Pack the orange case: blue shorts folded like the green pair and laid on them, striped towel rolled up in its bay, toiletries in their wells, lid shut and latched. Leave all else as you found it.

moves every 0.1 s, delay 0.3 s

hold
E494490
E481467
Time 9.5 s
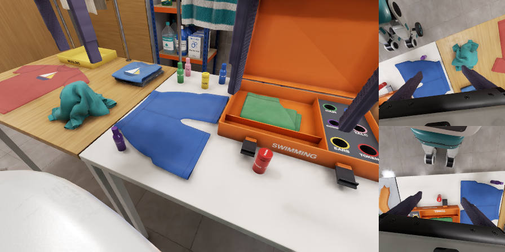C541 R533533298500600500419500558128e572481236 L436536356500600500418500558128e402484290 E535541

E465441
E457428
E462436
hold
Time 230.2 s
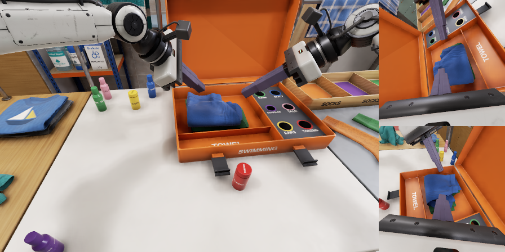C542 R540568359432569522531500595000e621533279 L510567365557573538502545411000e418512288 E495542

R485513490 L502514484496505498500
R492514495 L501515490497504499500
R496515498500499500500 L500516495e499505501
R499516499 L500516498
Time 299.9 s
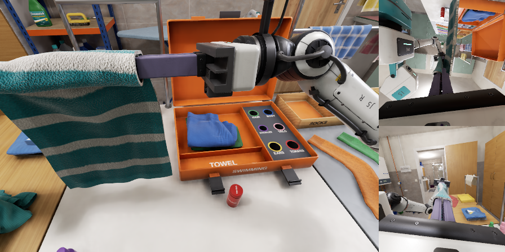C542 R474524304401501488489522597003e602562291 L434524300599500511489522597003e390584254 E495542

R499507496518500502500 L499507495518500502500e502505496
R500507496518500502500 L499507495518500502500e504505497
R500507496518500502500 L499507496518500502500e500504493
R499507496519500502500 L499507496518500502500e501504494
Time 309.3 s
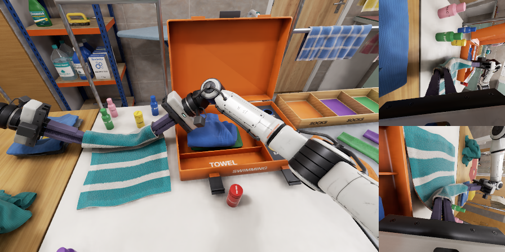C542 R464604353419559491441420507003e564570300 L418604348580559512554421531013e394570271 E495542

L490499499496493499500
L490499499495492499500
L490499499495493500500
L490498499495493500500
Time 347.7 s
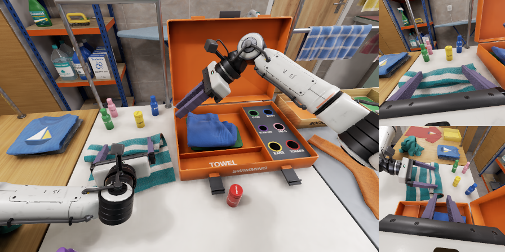C542 R492584360430571500499500600030e583555302 L450609348476536590597500525128e395563276 E495542

L502500491
L502500491499499500500
L502500492
L503500492
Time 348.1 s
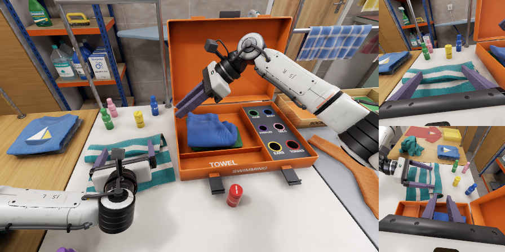C542 R492584360430571500499500600030e583555302 L451608344476537590597500526128e395564276 E495542

L502500491
L502500491499499499500
L502500492
L503500492
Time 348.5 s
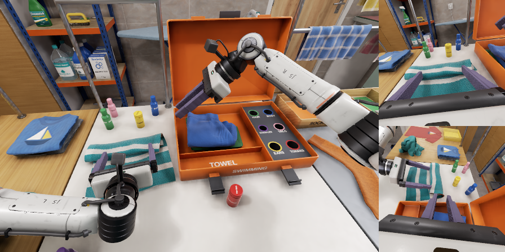C542 R492584360430571500499500600030e583555302 L452608340475538589596501527128e396565276 E495542

hold
L500500499
hold
L500500500
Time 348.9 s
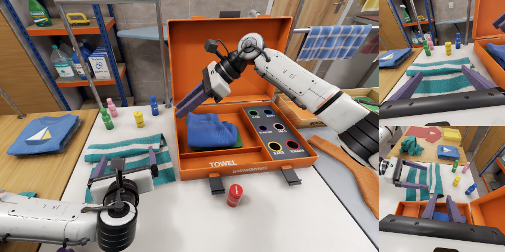C542 R492584360430571500499500600030e583555302 L453608337474539588596500528128e397566276 E495542

L500499500
L499495501
L499490504501500501500
L498489507502500501500e498491503
Re498503500 L497490509
L497494511501501500500
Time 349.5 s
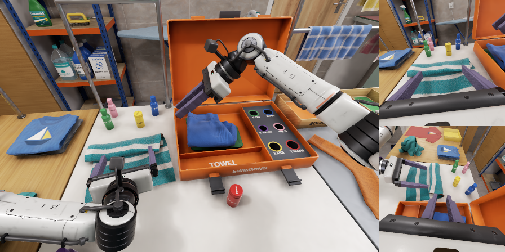C542 R492584360430571500499500600030e583555302 L452607337474539589596500528128e397566276 E495542

L496496514502501500500
L494498521
L493500527
L492502533
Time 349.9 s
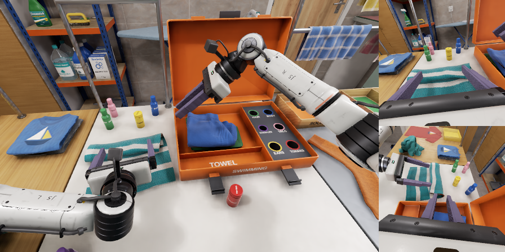C542 R492584360430571500499500600030e583556302 L451603342475536590596500527128e396563276 E495542

L491503537
L492503533
L495504525
L498506515
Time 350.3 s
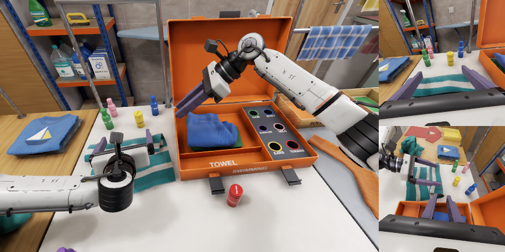C542 R492584360430571500499500600030e583556302 L448604355474535590596500527128e395561277 E495542

L499508507
L499510503
L500512502
L500514502
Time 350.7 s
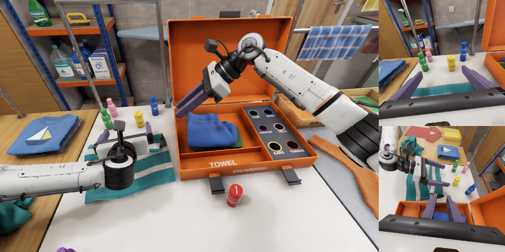C542 R492584360430571500499500600030e583556302 L446605364474536590596500527128e396560278 E495542

L500513502e504503502
L500508500
L500503500
hold
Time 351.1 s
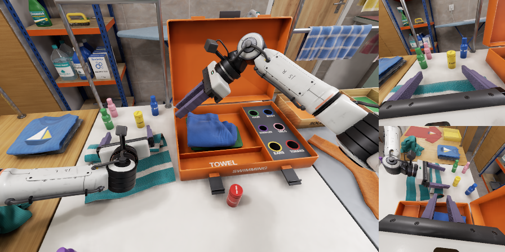C542 R492584360430571500499500600030e583556302 L445611366475536590596500527128e397562278 E495542

hold
L501499496
L502498492
L502498490
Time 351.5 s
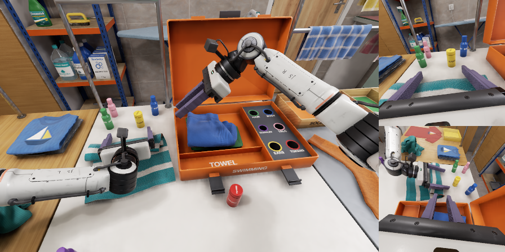C542 R492584360430571500499500600030e583556302 L446613366475535590596500527128e398563278 E495542

L503498490
L503499491
L502499491
L502498491500499500500
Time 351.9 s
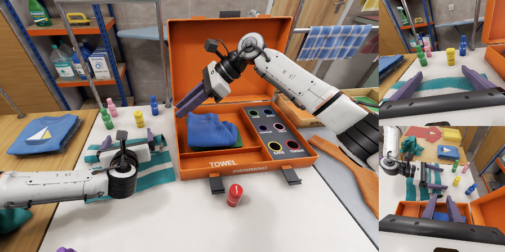C542 R492584360430571500499500600030e583556302 L446612362475536590596500527128e397563278 E495542

L503498491
L503498491
L503498491
L502498491
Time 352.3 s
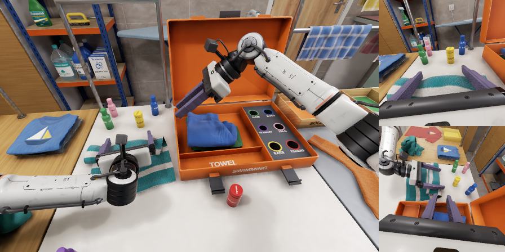C542 R492584360430571500499500600030e583556302 L447611358474536590596500528128e397563277 E495542

L503498491
L503498491
L503498490
L502498490
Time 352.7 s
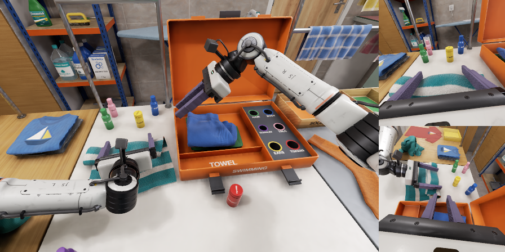C542 R492584360430571500499500600030e583556302 L449610354474536590596500528128e396564277 E495542

L502499491
L502499491
L503499491
L503498491
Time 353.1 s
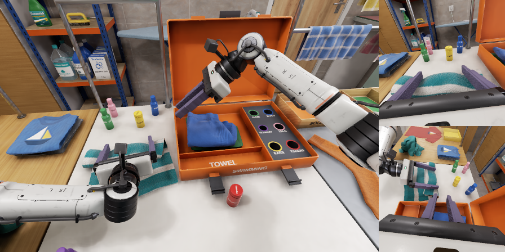C542 R492584360430571500499500600030e583556302 L450609350474536590596500528128e396564276 E495542

L502498492
L501499495500499500500
L500500498
hold
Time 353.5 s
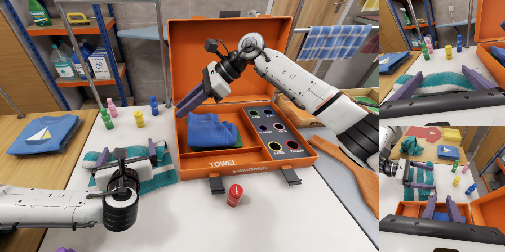C542 R492584360430571500499500600030e583556302 L451609346474536590596500528128e396565276 E495542

hold
hold
R500499498494505500500 L500492499498496493493
R500498495488511499500 L499485498496491486490
R500497494487513499500 L499483497496489484500e501494503
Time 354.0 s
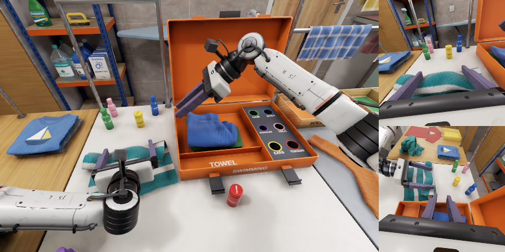C542 R492584360430571500499500600030e583556302 L451608345473536590596500529128e397566276 E495542

R501497494487513499503 L499484497496489483487
R501498493486513499500 L500485497496489483500
R500498493486513500500 L499487496496489484495
R499498494487513500500 L500487495496490484500
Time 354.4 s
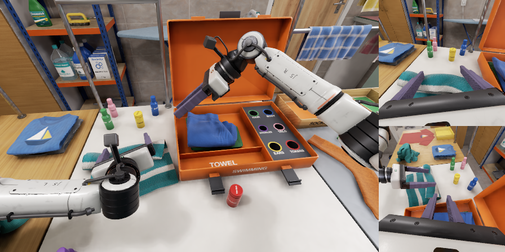C542 R492583359430571499512513598030e584555302 L451604344471544585591486539118e397565277 E495542

R500499494487513499504 L499487495496489484494
R500499494487513499500 L498488494496486482500
R500499494487513499504 L498489493496483481493
R500499493486513500500 L497490491496482481500
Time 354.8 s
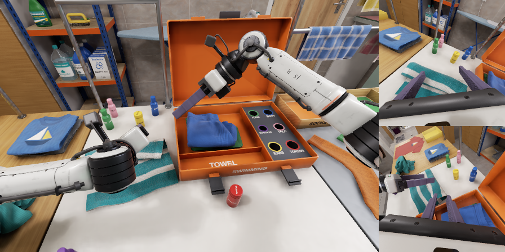C542 R492582355430572498534535587030e585555301 L451597342471559575574464557104e397564277 E495542

R500499493486513500500 L497491490496482481493e500492504
R499499493487512499500 L497491490496482480500e493479504
R499499493487512499500 L497492490495482480495e489475501
R500500494488512499500 L497494489495481482500e489476500
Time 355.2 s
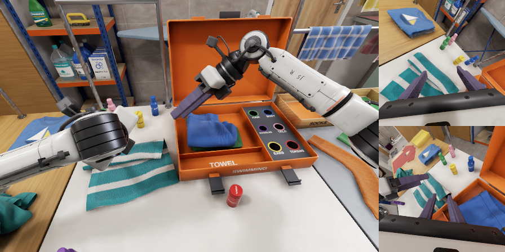C542 R492582353431572498549550571036e587555301 L450592339472570565549452573097e399566278 E495542

R500501494489511499503 L497495489495480483495e489475499
R499501493490510500500 L496495489495479483500e489475497
R499500493490510500500 L497495488495478483495e488475495
R500501493490510499500 L497497488495479483500e487476492
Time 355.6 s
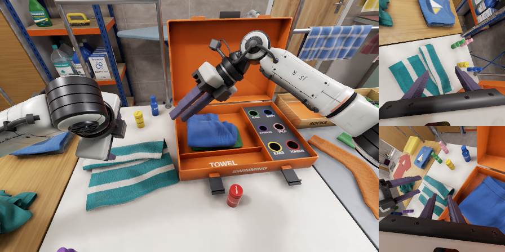C542 R492582349431572497563562547036e589555300 L449588333478583551505449586080e395556279 E495542

R500501493490510499500 L496498489495479483497e484479488
R499500493490510499500 L496499489495478484500e489489490
R498501493490510499500 L497500489495477485497e491499491
R498501493490510499500 L497500490494477486500
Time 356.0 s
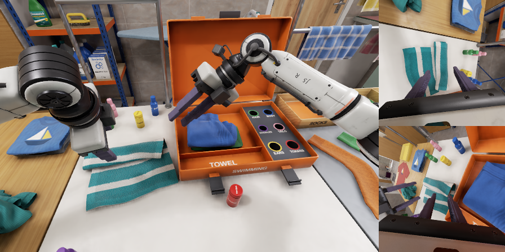C542 R492582346431572496569567526039e590555300 L447586328486591539464459584072e389544276 E495542

R499501493489510499503 L496500491494478486496
R499502493489510499500 L496501491494478486500
R499502493490510499500 L496501490494477486500
R499502493490510499500 L496501490494477487500
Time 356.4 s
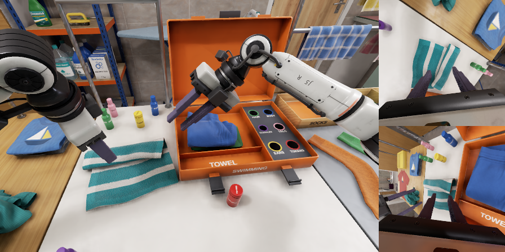C542 R491582343432573496573568504039e592555299 L445586323496596528429478567065e385542272 E495542

R499502493490510499500 L496502490493477488495
R499502493490510500500 L497503491492477488500
R498501493490510500500 L497504491492476488500
R498501493490510499500 L497504490493476488500
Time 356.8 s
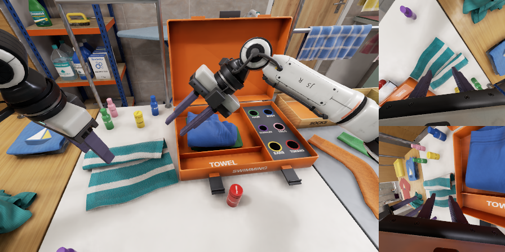C542 R491583340432573495573566481042e593555299 L444587319508598520408500538060e380545266 E495542

R499502493490510499503 L496505490493477488497
R499502493490510499500 L497505491492477489500e489500481
R499502493490510499504 L497505492491477489500
R499502493490510499500 L497505492491478489500
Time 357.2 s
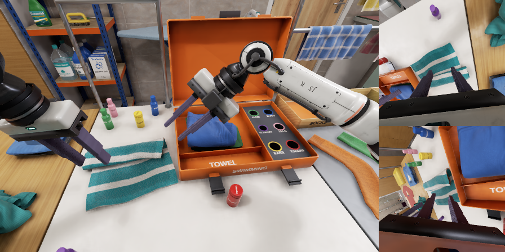C542 R490584337432573495568561460042e594555298 L442588315521597514402521501057e376547260 E495542

R498503493490510499500 L497505492491478490497
R498503493490510499500 L497506492490477490500
R499503493490510498500 L497507493490477489500
R499503493490510498500 L497507494490478490500
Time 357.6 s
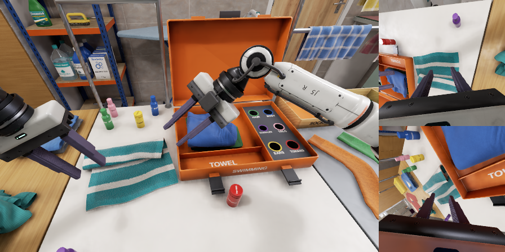C542 R489585334432573494561552440046e596555297 L441591311533594510413534464054e371547251 E495542

R498503493490510499503 L497507494490478490500
R498504493490511499500 L497507494489478490500
R498504493490511499500 L497508494489479490500
R499504493490510499500 L498509495489479490500
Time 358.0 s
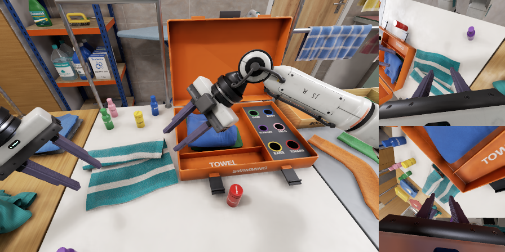C542 R489586330433574494551540424046e596555297 L440594308544589510438538431054e368548242 E495542

R499504493490510499500 L499509495489479490500
R498504493490510499500 L501508496489478490500
R498505493490510499500 L502509497489478490500
R498505493490510499500 L501510498488479491500
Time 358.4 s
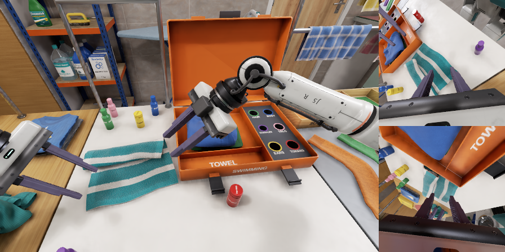C542 R488588327433574493537526411049e597555296 L439597305554584511471531409054e366547234 E495542

R498505493490510499503 L501510498488478491500
R498505493490510498500 L501510499488478490500
R498504493491510498500 L501509499489480491500
R498502496495506500500 L501506499494488495500
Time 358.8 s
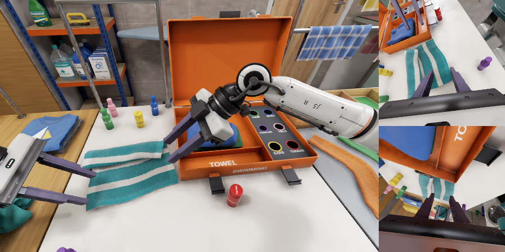C542 R487590324433574493523511403049e598556296 L439602304561578516507515401054e365545227 E495542

L500502500499496498500
R501500500
L500500500
hold
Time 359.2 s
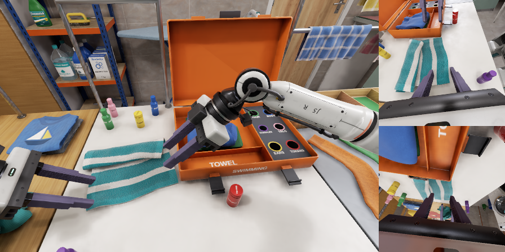C542 R486592322433574493511501401052e598556296 L440605304564573522532500405054e364543222 E495542

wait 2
L500505500
L500510499
L501512499
L501511500
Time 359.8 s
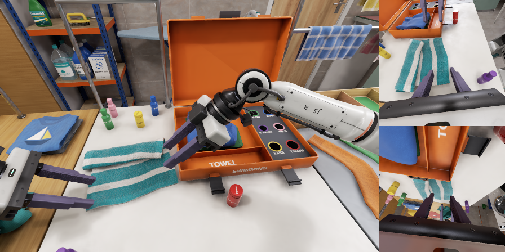C542 R487591322433574493512501401052e598556295 L439605304565573522532501405054e364543222 E495542

L500509500
L500508500
L500507500
L500506500
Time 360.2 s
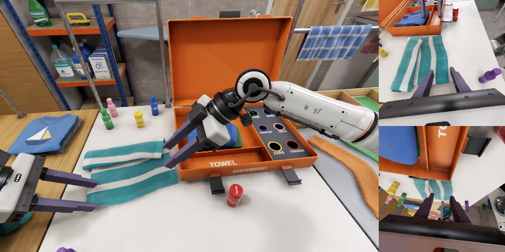C542 R487591322433574493512501401052e598556295 L440609304565573522532501405054e364544223 E495542

L500506500
L500505500
hold
hold
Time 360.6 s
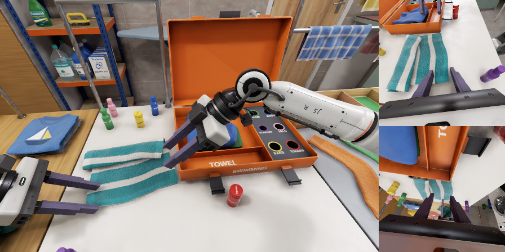C542 R487591322433574493512501401052e598556295 L440613304565573522532501405054e364545223 E495542

L499501501500500500495
L499501502499500500489
L499500503
L499500503500500500484
L500501502
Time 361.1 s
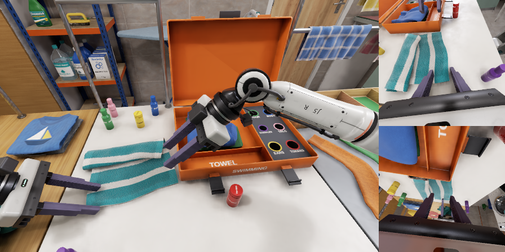C542 R487591322433574493512501401052e598556295 L440614304565573522532501405054e364545224 E495542

L500501503500500500490
L499500503500500500490
L499500503500500500497
L499501503
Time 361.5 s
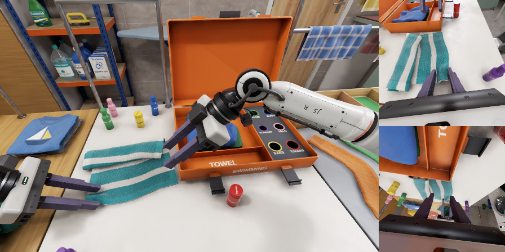C542 R487591322433574493512501401052e598556295 L439614305565573522532501405038e364546224 E495542

L499501503500500500492
L499500503
L499500503500500500496
L499501503
